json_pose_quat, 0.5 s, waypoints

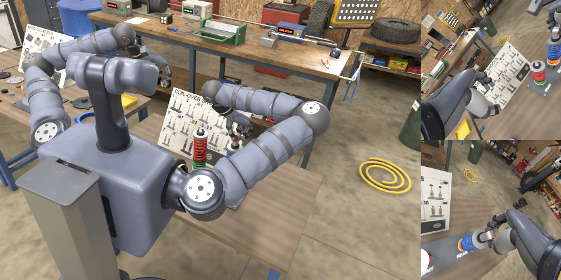R 468 -179 1070, 0 0 -100, 62 -78 0, 14, tips 5 34 122, 24 59 124, 5 68 126, -10 43 56, -22 42 51. L 501 160 1182, 0 0 -100, -86 50 0, 46, tips 15 -16 124, 24 -77 125, 6 -77 125, -10 -40 66, -22 -39 59. Base. Camera -372 -400 1687, 75 29 -60, 39 -92 5
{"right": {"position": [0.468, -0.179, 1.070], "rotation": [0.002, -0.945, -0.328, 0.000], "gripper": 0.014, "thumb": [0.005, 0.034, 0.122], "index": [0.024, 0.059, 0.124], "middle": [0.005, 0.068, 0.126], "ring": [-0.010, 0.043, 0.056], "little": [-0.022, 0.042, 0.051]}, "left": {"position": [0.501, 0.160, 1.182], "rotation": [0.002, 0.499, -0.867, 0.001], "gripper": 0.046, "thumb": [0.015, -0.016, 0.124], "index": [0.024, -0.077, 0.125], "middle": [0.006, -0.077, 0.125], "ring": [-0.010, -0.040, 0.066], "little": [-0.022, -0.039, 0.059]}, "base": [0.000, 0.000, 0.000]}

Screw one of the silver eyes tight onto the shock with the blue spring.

{"right": {"position": [0.468, -0.178, 1.073], "rotation": [0.002, -0.908, -0.419, -0.002], "gripper": 0.044, "thumb": [0.011, 0.015, 0.123], "index": [0.025, 0.077, 0.125], "middle": [0.006, 0.083, 0.125], "ring": [-0.010, 0.041, 0.060], "little": [-0.021, 0.040, 0.054]}, "left": {"position": [0.501, 0.160, 1.181], "little": [-0.022, -0.040, 0.059]}, "base": [0.000, 0.000, -0.001]}
